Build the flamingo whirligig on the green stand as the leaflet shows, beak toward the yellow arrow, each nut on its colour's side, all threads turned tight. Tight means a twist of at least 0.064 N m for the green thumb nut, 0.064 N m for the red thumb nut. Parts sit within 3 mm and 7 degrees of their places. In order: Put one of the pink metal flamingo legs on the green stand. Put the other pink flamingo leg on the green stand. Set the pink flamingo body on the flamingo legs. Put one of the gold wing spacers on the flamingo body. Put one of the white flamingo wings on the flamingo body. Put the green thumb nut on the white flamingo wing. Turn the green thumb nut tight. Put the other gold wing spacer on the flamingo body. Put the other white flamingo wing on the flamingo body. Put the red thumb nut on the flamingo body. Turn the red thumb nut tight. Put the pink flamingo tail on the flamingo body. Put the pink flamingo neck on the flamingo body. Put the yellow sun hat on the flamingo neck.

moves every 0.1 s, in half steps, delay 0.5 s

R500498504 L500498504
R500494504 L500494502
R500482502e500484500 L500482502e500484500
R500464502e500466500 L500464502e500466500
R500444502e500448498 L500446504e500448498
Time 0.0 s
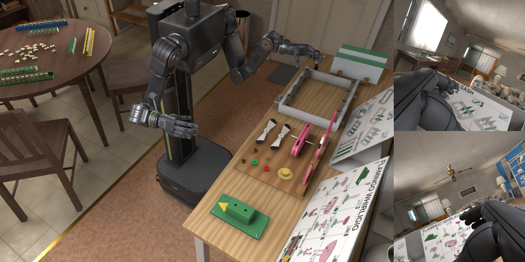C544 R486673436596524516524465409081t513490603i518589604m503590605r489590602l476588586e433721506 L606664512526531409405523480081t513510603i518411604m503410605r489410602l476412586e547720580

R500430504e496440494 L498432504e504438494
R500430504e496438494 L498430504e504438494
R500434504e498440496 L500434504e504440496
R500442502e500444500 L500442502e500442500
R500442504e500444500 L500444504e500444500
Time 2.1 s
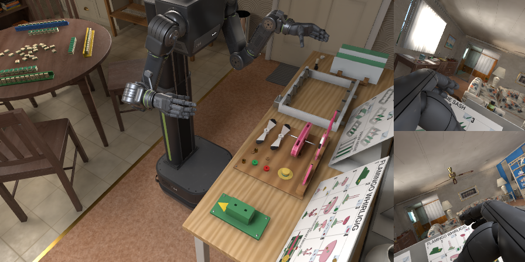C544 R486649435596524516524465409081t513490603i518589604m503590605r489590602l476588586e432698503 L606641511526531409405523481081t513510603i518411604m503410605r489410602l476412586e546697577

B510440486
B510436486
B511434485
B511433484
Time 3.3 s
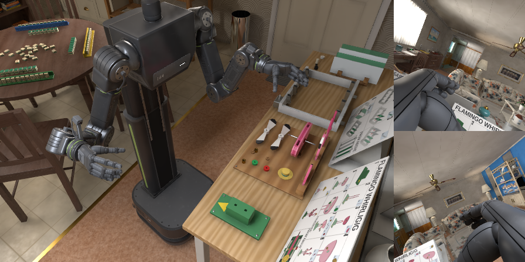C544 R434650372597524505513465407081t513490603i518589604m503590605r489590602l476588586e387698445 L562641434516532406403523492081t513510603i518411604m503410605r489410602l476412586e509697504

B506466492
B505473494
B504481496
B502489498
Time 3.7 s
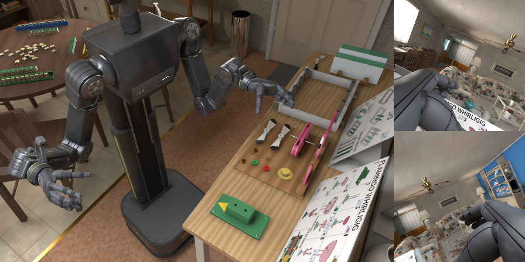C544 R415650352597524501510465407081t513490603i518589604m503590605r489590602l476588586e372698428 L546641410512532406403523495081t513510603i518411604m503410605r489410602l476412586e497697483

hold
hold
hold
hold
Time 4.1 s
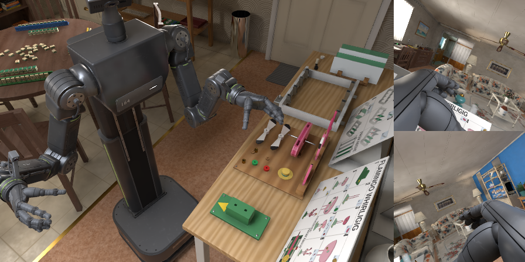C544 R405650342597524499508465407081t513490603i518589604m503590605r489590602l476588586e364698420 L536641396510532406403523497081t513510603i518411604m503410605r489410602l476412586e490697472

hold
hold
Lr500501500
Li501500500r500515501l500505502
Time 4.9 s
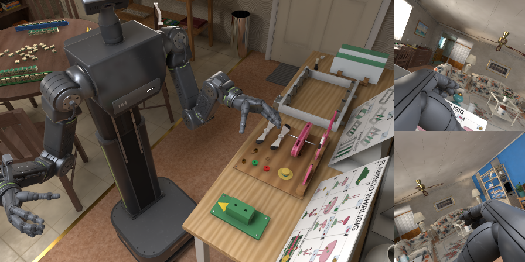C544 R403650340597524499508465407081t513490603i518589604m503590605r489590602l476588586e364698419 L535641394510532406403523498081t513510603i518411604m503410605r489410602l476412586e489697471

Ll501506475
Ll501499490
L504500506t500498501i500505501m500502500r500500498l501500496
L519510513506502496500t500493501i500511501m500508500e540498531
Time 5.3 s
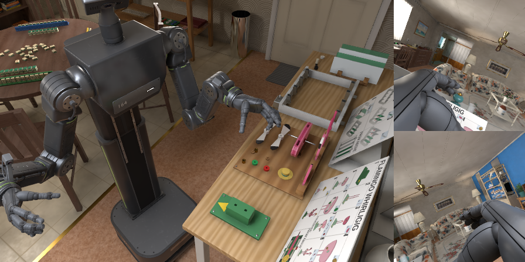C544 R403650341597524499508465407081t513490603i518589604m503590605r489590602l476588586e364698419 L535641395510532406403523498081t513510603i520411604m505410605r490460584l481452586e489697471

L540522525514506495500t500489501i500514501m500512500e582492568
L567536543525508490500t500488501i500512500m500512500l500500499e615482604
L590544558531512488500t500488500i500511500m500512500e616472618
L605544571535512486500t500488500i500511500m500512500e604464621
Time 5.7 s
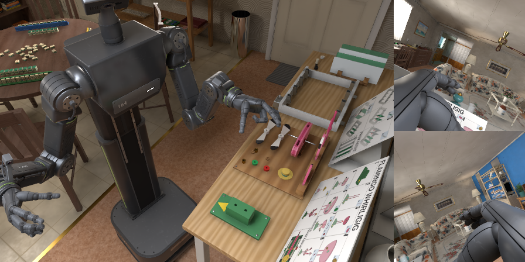C544 R403650341597524499508465407081t513490603i518589604m503590605r489590602l476588586e364698419 L535641395510532406403523498081t513511603i520411604m505410605r491467557l482468552e489697471

L609540577537514486500t500489500i500511500m500512500
L611538580539512489500t500488500i500512500m500512500
L611536580541512491500t500489500i500506500m500512500
L613538576541510493500t500490500i500506500m500505500
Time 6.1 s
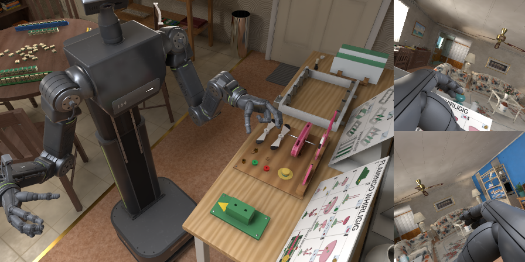C544 R403650340597524499508465407081t513490603i518589604m503590605r489590602l476588586e364698419 L541645398508539408404526503061t513499605i520427605m505423605r491467555l482467550e503695484

L613540574540510495500t500496500m500505500
L613544574540508497500t500496500
L611548574542508497500t500492498i500505499m500506499
L609548575542508497500t500498500i501500500m500501500
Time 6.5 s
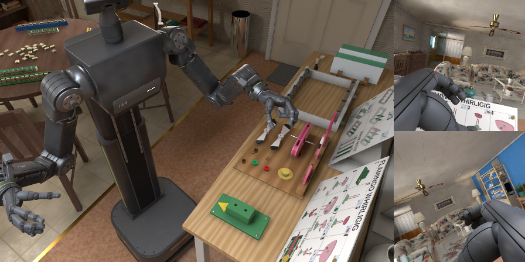C544 R404650341597524499508465407081t513490603i518589604m503590605r489590602l476588586e364698419 L559653410505557418406531516033t513485605i520441606m505438605r491467555l482467550e517688502

L607546577544508497500i500499500
L605544581544508497500
L605542583544508495500
L600540587544508495500
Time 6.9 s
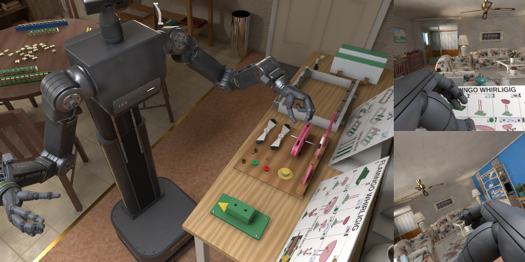C544 R404650341597524499508465407081t513490603i518589604m503590605r489590602l476588586e364698419 L577660422502573432408529528020t513478605i520445606m505445605r491467555l482467550e525678513

L598540589545508493500
L596544589544510495500
L592550588546512495500
L585560582546512497500
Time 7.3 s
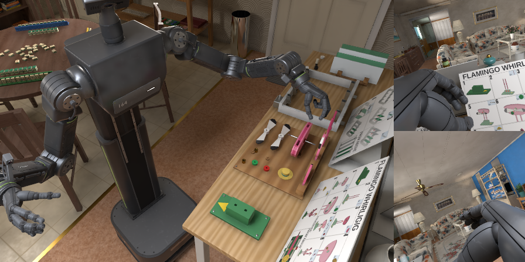C544 R404650341597524499508465407081t513490603i518589604m503590605r489590602l476588586e364698419 L594669435500588452410522539018t513476605i520445605m505445605r491467555l482467550e531668518

L573568575546512499500
L550574556536510500500
L528574534524506500500
L511556515
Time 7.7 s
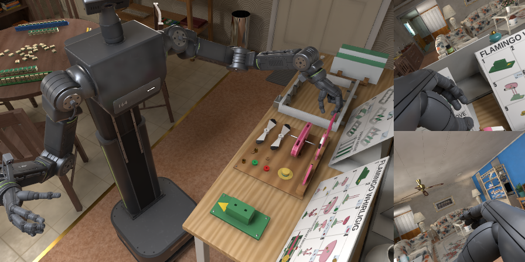C544 R404650341597524499508465407081t513490603i518589604m503590605r489590602l476588586e364698419 L611676449501597474413513548019t513476605i520445605m505445605r491467555l482467550e536660517

hold
L498510502502500498500
L498502500
hold
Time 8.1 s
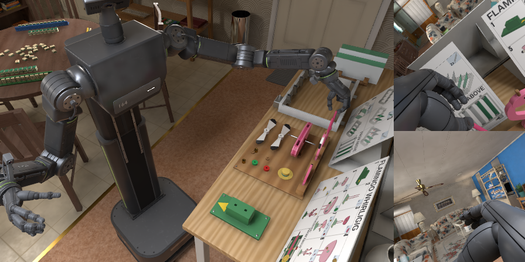C544 R404650341597524499508465407081t513490603i518589604m503590605r489590602l476588586e364698419 L622687462499600496417501555019t513476605i520445605m505445605r491467555l482467550e539657511

hold
hold
hold
hold
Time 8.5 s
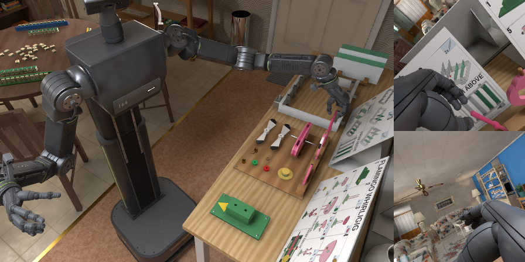C544 R404650341597524499508465407081t513490603i518589604m503590605r489590602l476588586e364698419 L623693463500600500417500556019t513476605i520445605m505445605r491467555l482467550e539658511

L494496502
hold
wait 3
L498516498
L496534496
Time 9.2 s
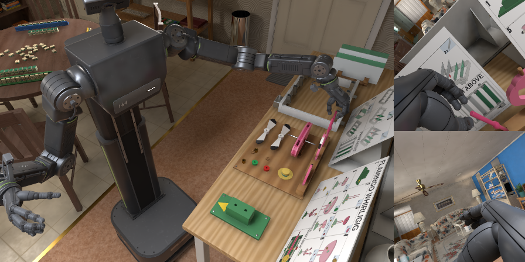C544 R404650341597524499508465407081t513490603i518589604m503590605r489590602l476588586e364698419 L623693463500600500417500556019t513476605i520445605m505445605r491467555l482467550e539658511

L496550496
L496554498
L498548500500502500500
L498536502
L498520502
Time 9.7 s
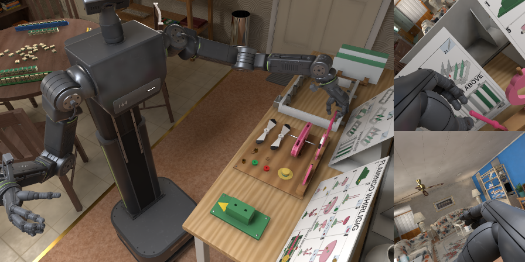C544 R404650341597524499508465407081t513490603i518589604m503590605r489590602l476588586e364698419 L623694463500600500417500556019t513476605i520445605m505445605r491467555l482467550e539659511

hold
hold
hold
hold
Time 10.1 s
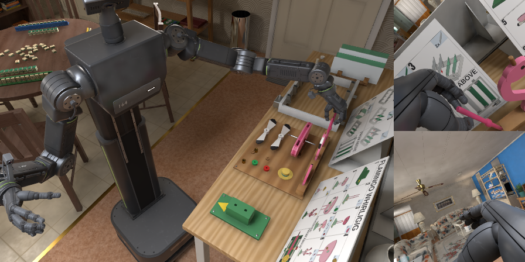C544 R404650341597524499508465407081t513490603i518589604m503590605r489590602l476588586e364698419 L623702462500600500417500556019t513476605i520445605m505445605r491467555l482467550e538661509

Lt500494500i500505500m500505500
hold
Lt500494500i500506500m500505500
Lt500494500i500506500m500506500
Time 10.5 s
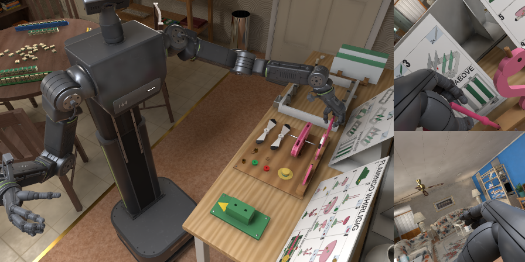C544 R404650341597524499508465407081t513490603i518589604m503590605r489590602l476588586e364698419 L623704462500600500418500557019t513476605i520445605m505445605r491467555l482467550e538661509

Lt500495500i500506500m500505500
Lt500494500i500506500m500506500
Lt500497499i500502499m500501499
Lt500493497i499503498m500503498r500499499l500500499
Lt501489495i499504497m500504497r500500497l501500498
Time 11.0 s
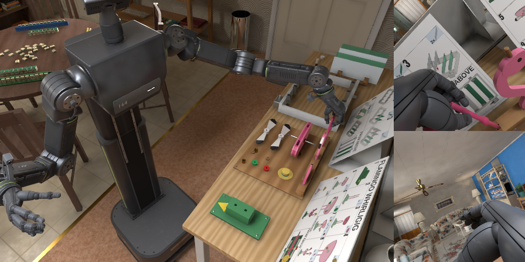C544 R404650341597524499508465407081t513490603i518589604m503590605r489590602l476588586e364698419 L623704462500600500418500557006t513469605i520451606m505451606r491467555l482467550e538661509

Lt501490496i499504498
Li499505499r500500498l501499498
Lr500500498l501500498
L498494500r500500498
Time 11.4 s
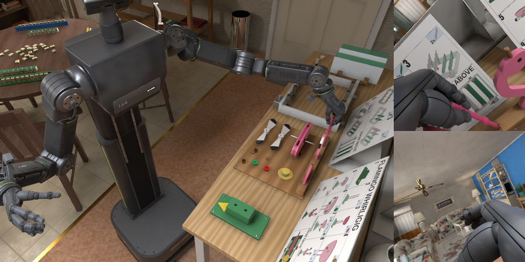C544 R404650341597524499508465407081t513490603i518589604m503590605r489590602l476588586e364698419 L623704462500600500418500557001t513467605i520454606m505454606r491466555l482467550e538661509

L498478500r500500498l500500498
L498456500
L498438502r500500498l500500498
L494426502
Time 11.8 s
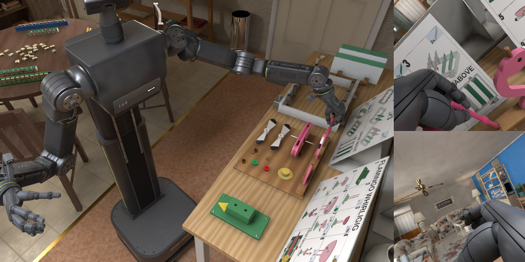C544 R404650341597524499508465407081t513490603i518589604m503590605r489590602l476588586e364698419 L623704462500600500418500557000t513466604i520454606m506454605r491466552l482467547e538661509

L476414502500504496500
L450408501501508492500r500499498l500499499
L421414489503516490500
L396428471503520492500
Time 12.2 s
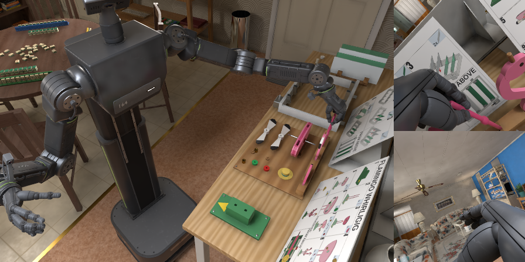C544 R404650341597524499508465407081t513490603i518589604m503590605r489590602l476588586e364698419 L623699462500600500418500557000t513466604i520454606m506454605r492467550l482467545e538660510

L385446450498524494500e484492557
L382460434496524498500e489482547
L385474420492524499500r500499499l500499499e494486528
L390482410488524501500
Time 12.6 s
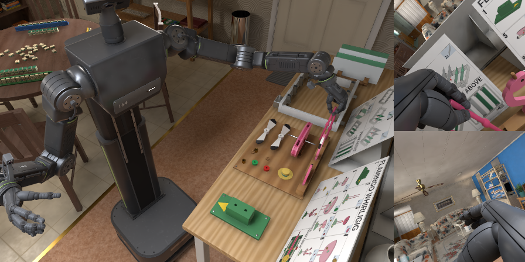C544 R404650341597524499508465407081t513490603i518589604m503590605r489590602l476588586e364698419 L618686462504600501420503559000t513466604i520454606m506454605r492466548l482466544e537658517

L394488405484524501500
L398490401482526503500
L401492399482526503500
L403496397480528501500
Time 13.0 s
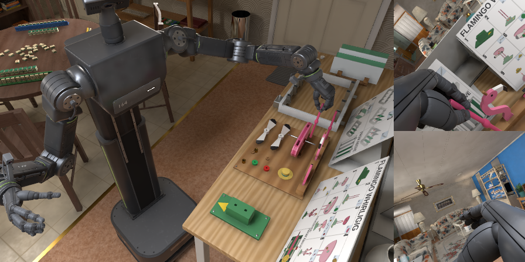C544 R404650341597524499508465407081t513490603i518589604m503590605r489590602l476588586e364698419 L600678453508600499428506569000t513466604i520454606m506454605r492466548l482466543e535656526

L403500397480528501500
L401502399480528501500
L398506405484528501500
L396510409486530501500
